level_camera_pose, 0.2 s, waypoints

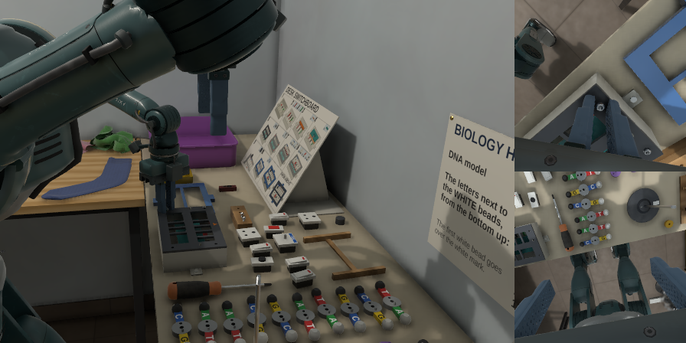R -58 173 681, 0 100 0, 24 0 -97, 110. L -198 498 1072, 1 100 -1, 66 0 75, 15. Base. Camera 562, 1 35 94, 100 -4 0
R485543420500600500524500403110 L451625518501600499566500575015 B500500500

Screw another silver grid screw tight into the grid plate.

L451625518501600499566500575000
